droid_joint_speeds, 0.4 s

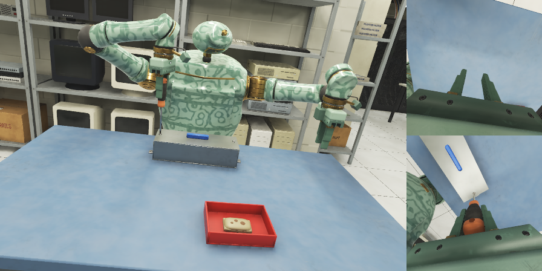R joints 139 39 -90 112 -100 123 -41, 420 -147 226, 1 1 -100, 96 -27 1, 31. L joints 117 64 -82 92 151 -140 -7, 520 399 150, -1 0 -100, 100 -1 -1, 36. Torso joints 205. Base. Camera 1376 -27 463, -93 4 -36, 0 99 12

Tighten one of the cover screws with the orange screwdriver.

[-0.10, -0.02, 0.13, 0.00, -0.09, 0.12, 2.10, 1.00, 0.00, 0.00, 0.00, 0.00, 0.00, 0.00, 0.00, 0.68, 0.000, 0.000, 0.000, 0.000]
